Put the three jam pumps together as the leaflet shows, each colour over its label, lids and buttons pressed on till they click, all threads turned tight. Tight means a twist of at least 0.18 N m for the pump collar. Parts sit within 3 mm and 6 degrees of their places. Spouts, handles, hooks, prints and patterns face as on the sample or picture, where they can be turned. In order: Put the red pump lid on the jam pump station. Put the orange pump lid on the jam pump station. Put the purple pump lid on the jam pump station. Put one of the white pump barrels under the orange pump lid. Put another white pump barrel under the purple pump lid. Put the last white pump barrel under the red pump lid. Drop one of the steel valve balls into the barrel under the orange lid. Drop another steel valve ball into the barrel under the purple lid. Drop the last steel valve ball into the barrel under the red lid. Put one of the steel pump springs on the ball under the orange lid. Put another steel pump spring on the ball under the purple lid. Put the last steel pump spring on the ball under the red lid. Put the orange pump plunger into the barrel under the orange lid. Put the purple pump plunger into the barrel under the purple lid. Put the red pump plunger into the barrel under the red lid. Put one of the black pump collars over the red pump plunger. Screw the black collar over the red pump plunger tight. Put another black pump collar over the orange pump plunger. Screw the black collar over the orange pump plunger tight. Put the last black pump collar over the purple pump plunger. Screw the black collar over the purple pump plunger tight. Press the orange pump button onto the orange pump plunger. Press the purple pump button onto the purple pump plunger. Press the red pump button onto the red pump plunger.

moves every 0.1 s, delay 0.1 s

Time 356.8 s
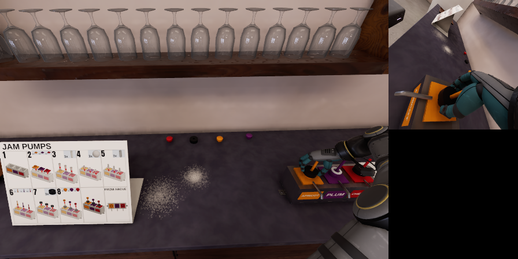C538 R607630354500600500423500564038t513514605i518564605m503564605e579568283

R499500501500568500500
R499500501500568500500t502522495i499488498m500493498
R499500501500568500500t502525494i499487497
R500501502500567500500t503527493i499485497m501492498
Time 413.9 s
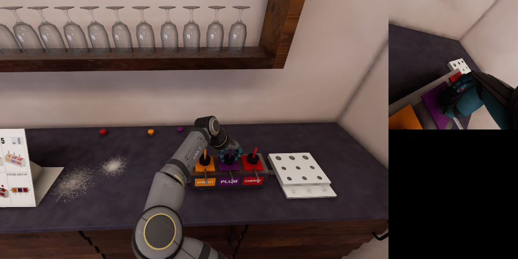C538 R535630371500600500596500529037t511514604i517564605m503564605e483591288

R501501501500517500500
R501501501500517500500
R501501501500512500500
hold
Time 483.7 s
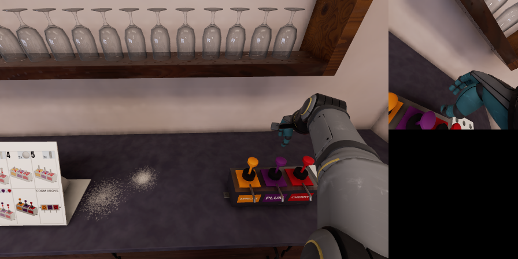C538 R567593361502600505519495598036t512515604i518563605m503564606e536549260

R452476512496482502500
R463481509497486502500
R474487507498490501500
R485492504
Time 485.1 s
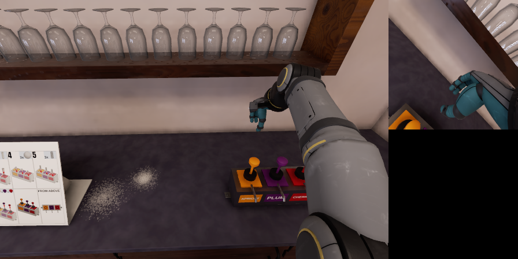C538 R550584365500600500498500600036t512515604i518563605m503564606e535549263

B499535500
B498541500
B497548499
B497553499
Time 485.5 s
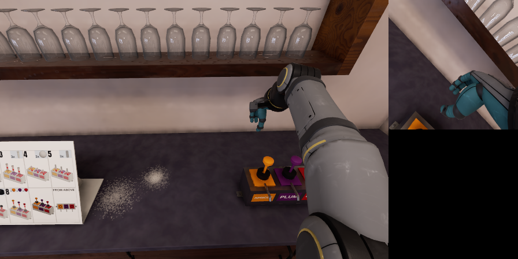C538 R550584365500600500498500600036t512515604i518563605m503564606e534549263

B497558500
B497563500
B497567499
B497570499
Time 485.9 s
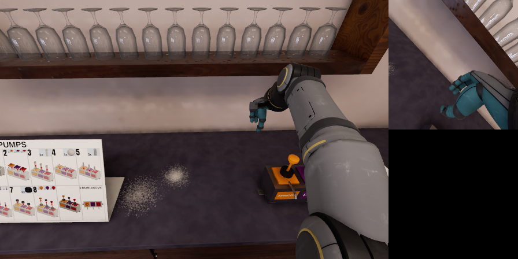C538 R550584365500600500498500600036t512515604i518563605m503564606e533549263

B497573500
B497575500
B496576499
B496577499
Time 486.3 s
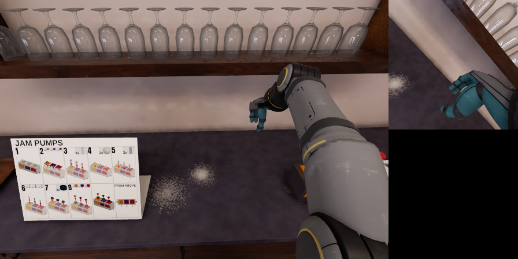C538 R550584365500600500498500600036t512515604i518563605m503564606e533549263

B496577500
B497576500
B497574499
B497572499
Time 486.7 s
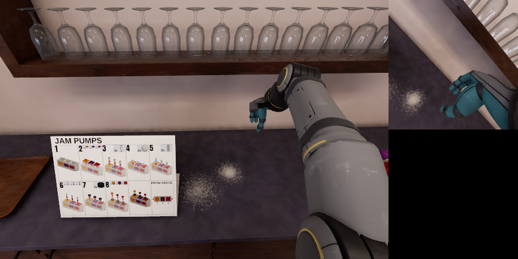C538 R550584365500600500498500600036t512515604i518563605m503564606e533549263

B496569500
B497565500
B497561500
B498556499
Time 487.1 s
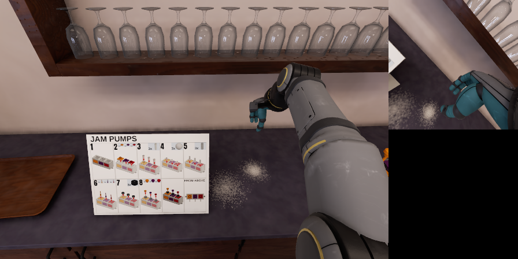C538 R550584365500600500498500600036t512515604i518563605m503564606e534549263

B497551499
B498545500
B498539500
B499532500
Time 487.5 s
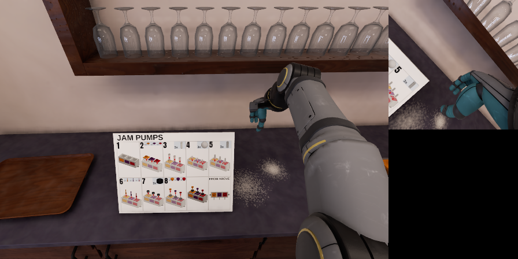C538 R550584365500600500498500600036t512515604i518563605m503564606e536549263

B499526500
B499519500
B499511500
hold
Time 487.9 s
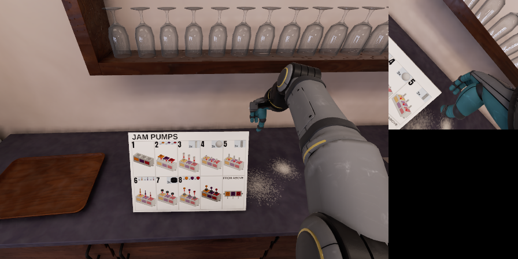C538 R550584365500600500498500600036t512515604i518563605m503564606e537549263

hold
hold
hold
R492501503498500500500
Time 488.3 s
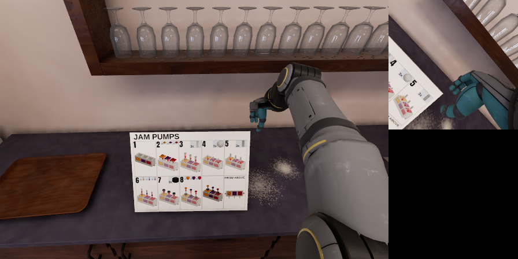C538 R550584365500600500498500600036t512515604i518563605m503564606e537549263

R482501506496500500500
R467503510493500500500
R454504513490501500500
R444505515488501500500
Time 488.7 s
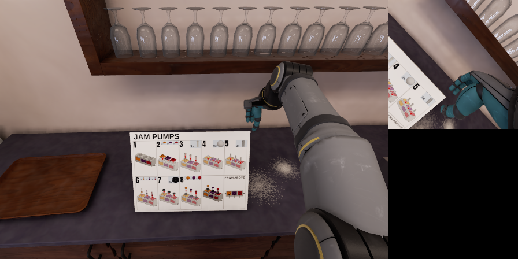C538 R544585367500600495498505600036t512515604i518563605m503564606e538549267

R439506517487501500500
R436506518487500500500
R435506518487500500500
R436506518487501500500
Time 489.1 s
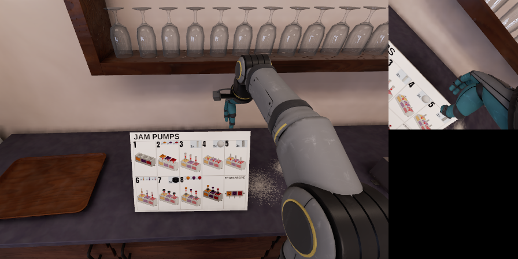C538 R525586371500598481498519598036t512515604i518563605m503564606e538552280

R438506517487501499500
R444506515488501500500
R452505513490500500500
R464504510493500500500
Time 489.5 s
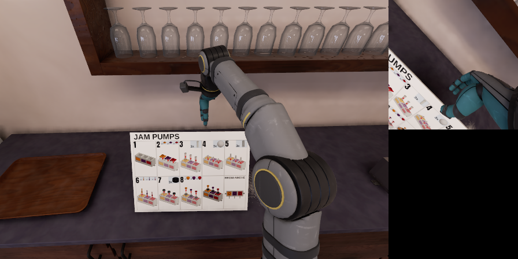C538 R506588376500595468499532595036t512515604i518563605m503564606e533560298

R475503507495500500500
hold
R494500502
hold
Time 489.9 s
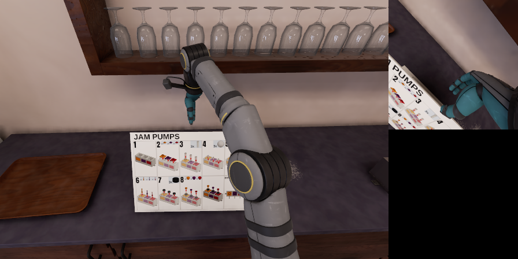C538 R498589378501593463499537593036t512515604i518563605m503564606e529566305

R500499500
hold
hold
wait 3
R501499500
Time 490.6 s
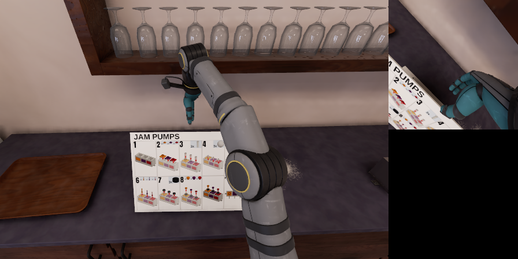C538 R497589378500593463499537593036t512515604i518563605m503564606e528566305

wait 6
R501507495
R501516490
R502524485
R502528483
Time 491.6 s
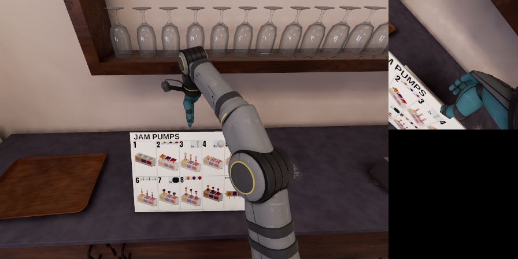C538 R497593376501593463499537593036t512515604i518563605m503564606e531562301

R502526484
R502522487
R501514492
R501507496
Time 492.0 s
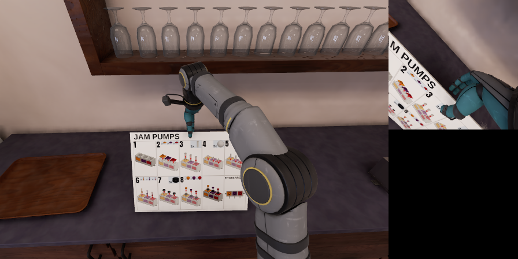C538 R497600372500593463499537593036t512515604i518563605m503564606e533558294

hold
Rt500503500i500498500m500496499
Rt500505500i500495500m500494499
hold
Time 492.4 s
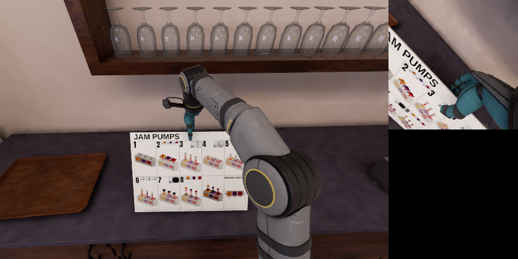C538 R497601371500593463499537593032t512517604i518562605m504561605e533557294

Rt500504500i500496500m500495500
Rt500503500i500496500m500496500
Rt500503500i500496500m500496500
Rt500503500i500496500m500496500
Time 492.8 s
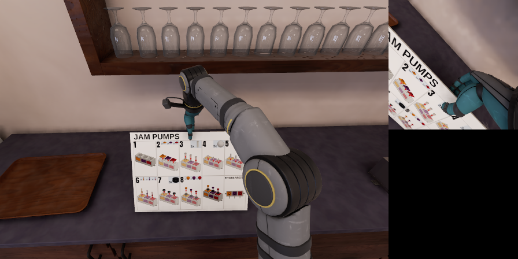C538 R497601371500593463499537593022t513521604i518556605m504556605e533557294

Rt500503500i500496500m500496500
Rt500504500i500496500m500496500
Ri500496500m500496500
Rt500504500i500495500m500496500
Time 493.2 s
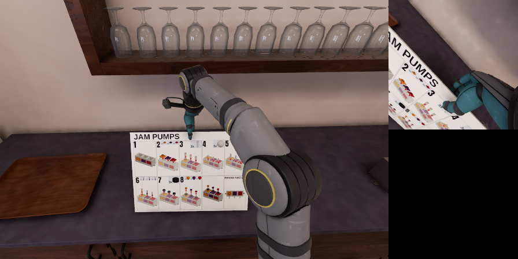C538 R497601371500593463499537593014t513525604i518552605m504551605e533557294

Rt500504500i500495500m500496500
Rt500504500i500495500m500495500
Rt500504500i500495500m500495500
Rt500504500i500495500m500495500
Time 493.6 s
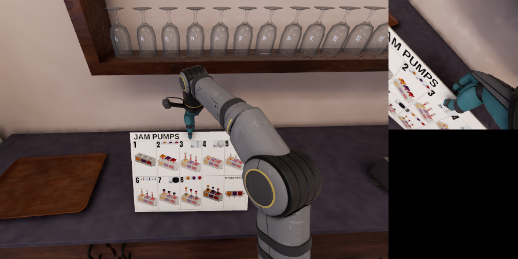C538 R497601371500593463499537593004t513529604i518546606m504546605e533557294

Rt500504500i500495500m499500500
Rt500504500m500501500
Rt500506498i499495498m500497499
Rt502517493i498487494m501492497
Rt503527486i498480489m501489494
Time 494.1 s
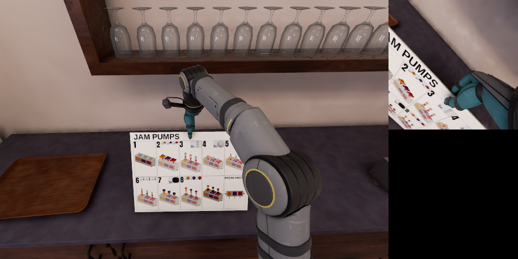C538 R497601371500593463499537593000t513532604i518544606m503545605e533557294

Rt504528484i499479488m501490494
Rt504529484i500478488m501489494
Ri499479489
R501499499t504528485
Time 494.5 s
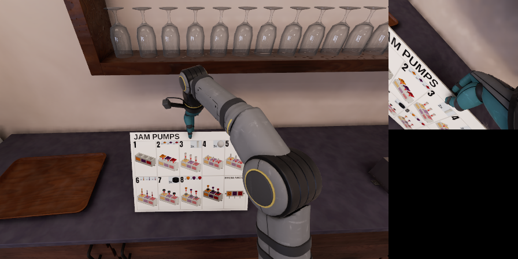C538 R497601371500593463499537593000t513533604i517543605m502543605e533557294

R501496493503500500500
R501492485506500500500
R501488477509500500500
R501485472511500500500
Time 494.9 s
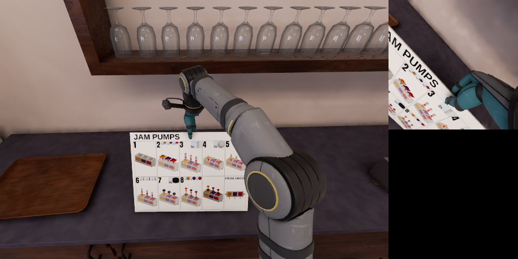C538 R497600369500594466499534594000t512533604i517542605m501543605e534555288

R501485470512500500500
R501486468513500500500
R502486468513500500500
R502486467513500501500
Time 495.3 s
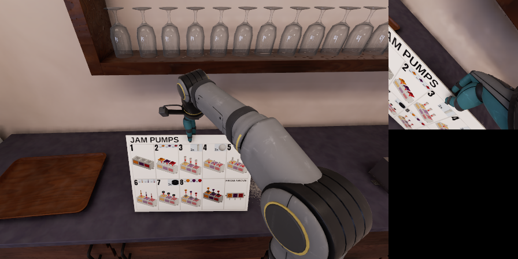C538 R497596360501598479499521598000t512533604i517542605m501543605e535550272

R502486467513501501500
R502485469512501501500
R501479475509500500500
R501473484506500500500
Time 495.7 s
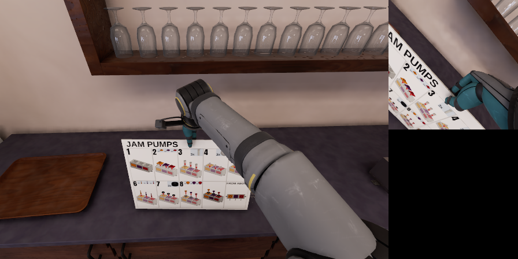C538 R498591350500600493500507600000t513533604i517542605m501542605e535549256

R501473492
R501477497
R501485500
R501491501
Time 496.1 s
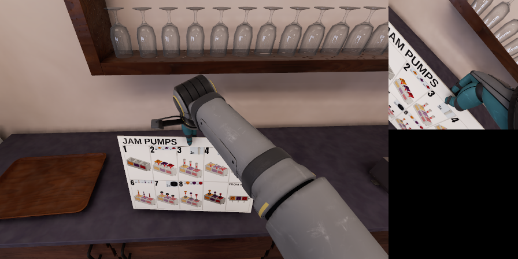C538 R498584347500600497500503600000t513533604i517542605m501542605e535550254

hold
Rt503529484
hold
hold
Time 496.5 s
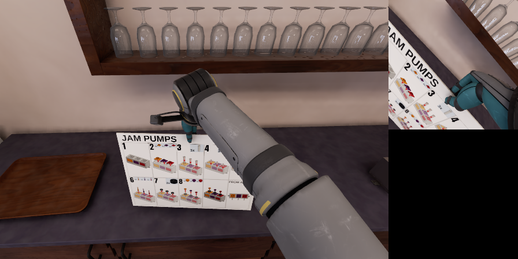C538 R498583347500600496500504600000t513533604i517543605m501542605e535550254

hold
hold
hold
R501499501
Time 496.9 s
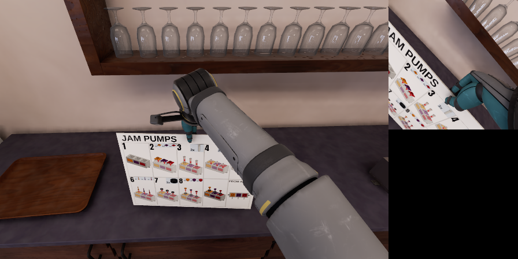C538 R498583347500600496500504600000t513533604i517543605m501542605e535550254

hold
hold
B500497500
B500487500
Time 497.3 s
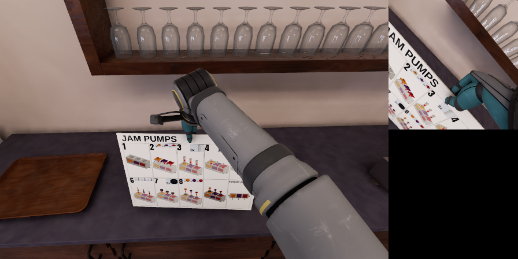C538 R498583347500600496500504600000t513533604i517543605m501542605e535550254

B500473500
B500458500
B500447500
R502499501t502528484i498478488 B500439500
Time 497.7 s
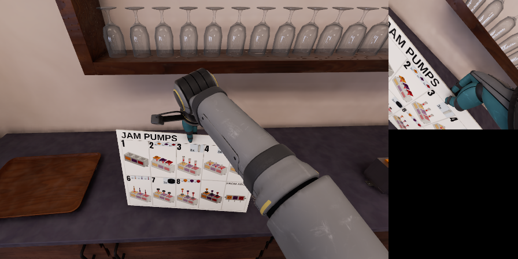C538 R498583347500600496500504600000t513533604i517542605m501542605e539550254

B500436500
B500437501
B500441501
B500449500
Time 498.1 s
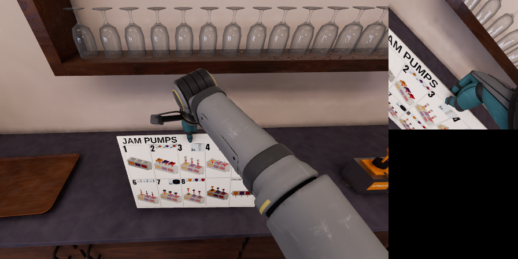C538 R497583347500600496500504600000t512533604i517542605m501542605e538550254

B500460500
B500474500
hold
hold
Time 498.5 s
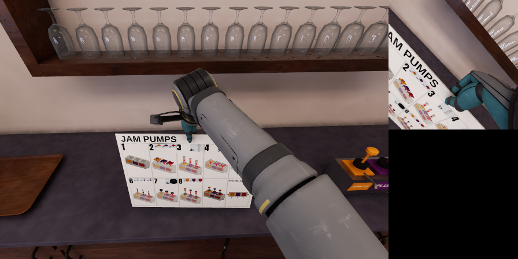C538 R497583347500600496500504600000t512533604i517542605m501542605e534550254

hold
hold
hold
R504506501500499500500m503489493
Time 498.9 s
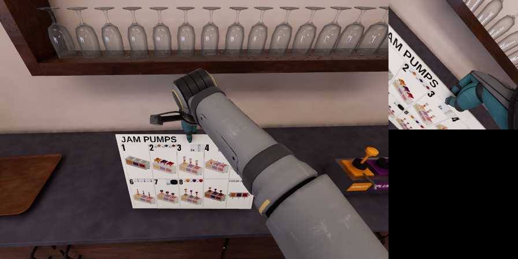C538 R497583347500600496500504600000t512533604i517542605m501542605e535550254

R505513500500498500500
R505521501
R504525504499499500500
R502524512495500500500t502528485m501490494
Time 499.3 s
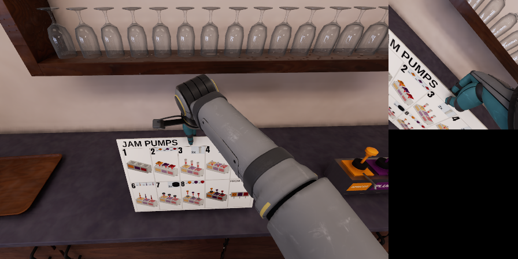C538 R498587347500600496498504600000t512533604i517542605m503543605e535550253

R501520521492500500500
R500514528489500500500
R500511531488500500500
R500510532488500500500
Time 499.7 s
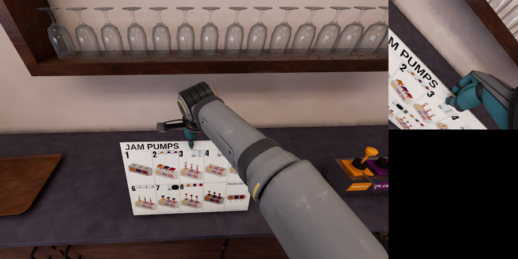C538 R498593353500599488498512599000t512533604i518542605m504543605e535549264

R500510531488500500500
R500511530489500500500
R500511528489500500500
R500511526490500500500
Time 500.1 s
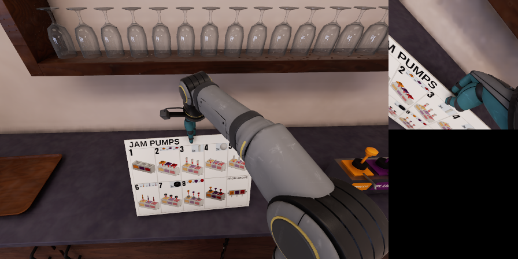C538 R498597362500597475498525597000t512533604i518542605m504543605e534551279

R500511524490500500500
R501511521491500500500
R501509517493500500500
R501506511t504528485
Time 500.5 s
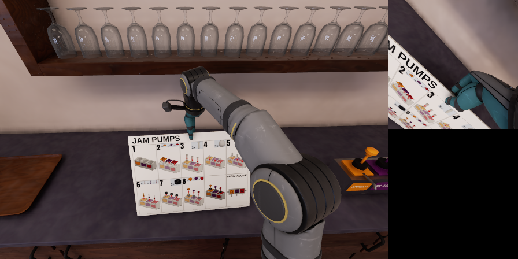C538 R498600369500594465498535594000t512533604i518542605m504543605e533556291

R501503506498500500500
hold
hold
hold
